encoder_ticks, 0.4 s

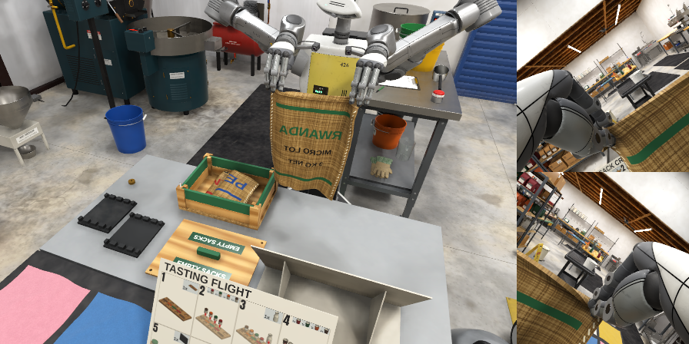R joints 121 61 -100 116 43 -66 99, 712 -88 533, 58 1 -82, 82 2 58, 0, tips 18 45 134, 25 50 134, 7 56 137, -12 51 132. L joints 138 64 -125 118 39 -48 109, 707 129 531, 58 -4 -82, -81 5 -58, 0, tips 17 -43 134, 26 -57 136, 6 -52 136, -12 -52 132. Torso joints 716. Base. Camera 1598 150 918, -76 -25 -60, -33 94 2
3421,2738,914,3369,2542,1298,3176,0,18,45,134,25,50,134,7,56,137,-12,51,132,3615,2775,621,3394,2497,1497,3293,0,17,-43,134,26,-57,136,6,-52,136,-12,-52,132,716,0,0,2048

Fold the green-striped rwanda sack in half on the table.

3421,2737,914,3368,2542,1298,3176,0,24,90,106,17,26,120,5,38,127,-12,52,132,3614,2774,621,3393,2497,1497,3293,0,24,-89,106,18,-28,121,5,-37,127,-12,-52,132,716,0,0,2048
